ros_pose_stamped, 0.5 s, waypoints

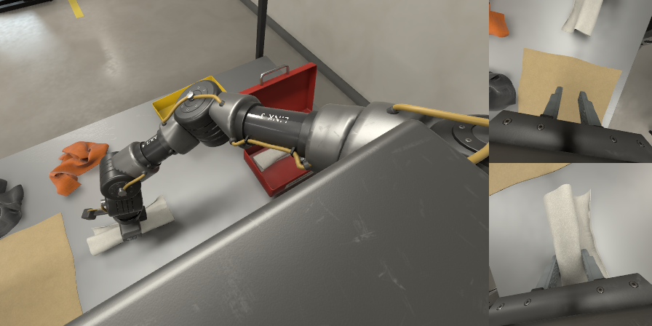R 419 186 44, 5 34 -94, 99 -12 1, 41. L 439 457 173, 1 -14 -99, -100 0 -1, 31. Base. Head -31 61. Camera 107 -33 742, 41 -25 -87, -52 -86 0
right_pose: {position: {x: 0.4187, y: 0.1865, z: 0.0445}, orientation: {x: -0.735, y: -0.655, z: -0.133, w: 0.111}}
right_gripper: {position: 0.0409}
left_pose: {position: {x: 0.4390, y: 0.4566, z: 0.1735}, orientation: {x: 0.704, y: -0.707, z: 0.052, w: 0.047}}
left_gripper: {position: 0.0309}
base: {forward: 0.0000, left: 0.0000, turn_left: 0.000}
head: {pan: -0.543, tilt: 1.065}

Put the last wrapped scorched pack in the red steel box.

right_pose: {position: {x: 0.4095, y: 0.1645, z: 0.0871}, orientation: {x: -0.730, y: -0.661, z: -0.131, w: 0.116}}
right_gripper: {position: 0.0349}
left_pose: {position: {x: 0.4388, y: 0.4565, z: 0.1736}, orientation: {x: 0.704, y: -0.707, z: 0.051, w: 0.047}}
